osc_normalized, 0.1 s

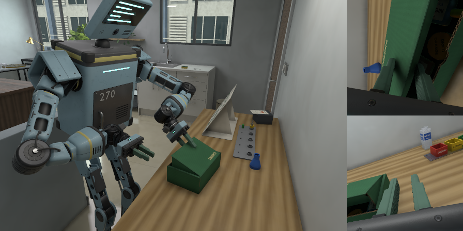R 428 -167 162, 98 -2 -18, -3 -100 -3, 21. L 494 70 110, 77 -1 -64, -64 0 -77, 33. Base. Camera 889 -752 614, -48 80 -35, 85 52 2

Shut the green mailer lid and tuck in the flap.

[0.000, 0.000, 0.000, 0.000, 0.000, 0.000, 0.62, -0.005, 0.000, 0.007, 0.002, 0.128, -0.001, 0.33, 0.000, 0.000, 0.000]
